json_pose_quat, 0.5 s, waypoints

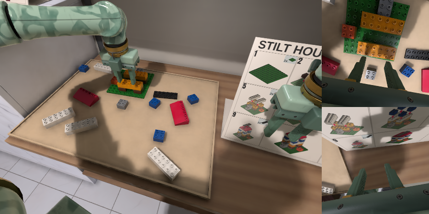R 497 -126 131, -1 0 -100, 23 -97 0, 43. L 542 355 85, 10 2 -99, 21 -98 0, 43. Base. Head 27 48. Camera 195 36 441, 60 30 -74, 45 -89 0
{"right": {"position": [0.497, -0.126, 0.131], "rotation": [0.002, 0.993, 0.115, -0.003], "gripper": 0.043}, "left": {"position": [0.542, 0.355, 0.085], "rotation": [0.004, -0.993, -0.105, -0.050], "gripper": 0.043}, "base": [0.000, 0.000, 0.000], "head": [0.471, 0.839]}

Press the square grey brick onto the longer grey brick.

{"right": {"rotation": [0.002, 0.993, 0.115, -0.002]}, "left": {"position": [0.481, 0.341, 0.058], "rotation": [-0.002, -0.996, -0.095, -0.001]}, "head": [0.470, 0.839]}
